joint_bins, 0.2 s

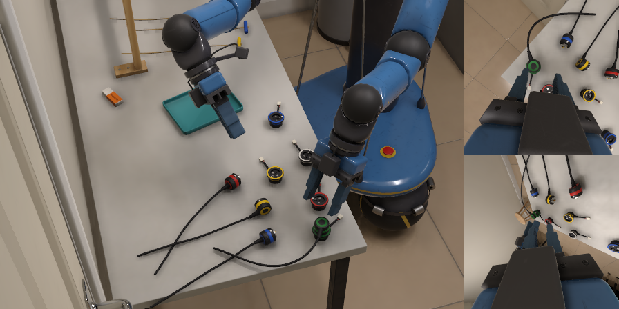R joints -7 53 64 39 -91 55, 743 12 166, 25 67 -70, -51 -52 -69, 22. L joints 3 44 73 7 -90 -13, 758 218 76, 45 -11 -89, -21 -98 1, 52. Torso joints 493. Camera 1650 583 1311, -56 -36 -75, -50 87 -4

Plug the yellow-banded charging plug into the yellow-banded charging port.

126 142 103 125 118 135 61 121 125 127 146 139 101 140 128
